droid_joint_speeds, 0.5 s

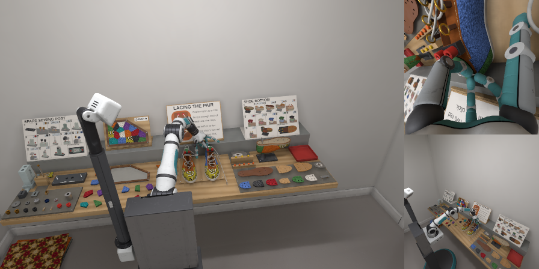R joints 12 55 62 -34 63 -9, 729 -271 117, -3 -50 -86, 97 18 -14, 8, tips 0 -10 132, 101 -33 139, 8 10 133, -8 9 134, -90 -30 144. Torso joints 693. Base. Camera -838 -131 1203, 85 -6 -53, -10 -99 -5

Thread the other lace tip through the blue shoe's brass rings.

[-0.01, -0.02, 0.01, 0.00, 0.02, 0.00, 0.91, 0.000, -0.003, 0.001, 0.018, -0.006, -0.017, 0.000, 0.000, 0.000, 0.000, 0.002, 0.000, -0.033, -0.010, -0.023, 0.000, 0.000, 0.000, 0.000]
